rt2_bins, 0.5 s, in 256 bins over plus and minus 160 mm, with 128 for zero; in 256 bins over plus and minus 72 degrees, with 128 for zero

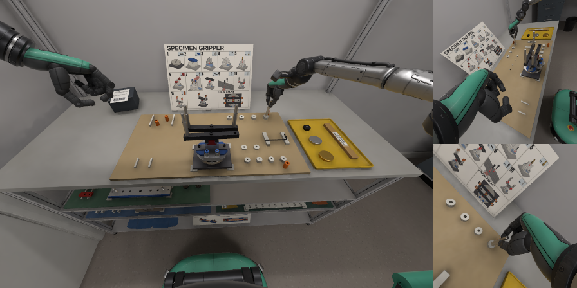R 707 -280 94, 0 0 -100, 97 25 0, 0, tips 15 38 124, 16 57 125, 6 44 70, -9 40 62, -21 40 55. L 480 272 248, -24 -24 -94, -70 71 0, 4, tips 18 -33 106, 18 -61 108, 6 -43 74, -10 -40 66, -22 -39 60. Base. Head -3 40. Camera 147 -4 457, 67 -4 -74, -5 -100 1

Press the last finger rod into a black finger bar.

0 128 128 139 128 128 128 254 128 128 128 128 128 128 128 128 124 128 129 125 127 129 125 128 128 128 128 128 128 243 128 128 128 128 128 128 128 128 128 128 128 128 128 128 128 128 128 128 128 128
